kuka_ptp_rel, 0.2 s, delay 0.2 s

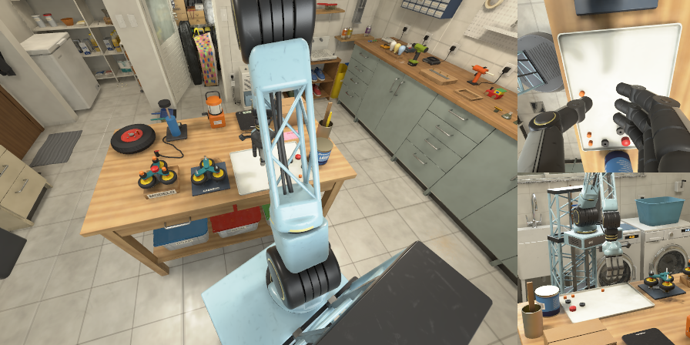R joints 13 26 -15 118 11 37 -9, 568 -242 1014, 0 1 -100, 89 -45 0, 38, tips 0 -32 176, 30 29 178, 0 29 178, -30 29 178. Torso joints 563. Camera 4 159 1711, 54 -36 -76, -56 -83 0

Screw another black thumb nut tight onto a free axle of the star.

PTP_REL {A1 6.43, A2 0.96, A3 2.19, A4 -0.88, A5 -1.80, A6 -0.75, A7 -12.63}
GRIP(38.3)
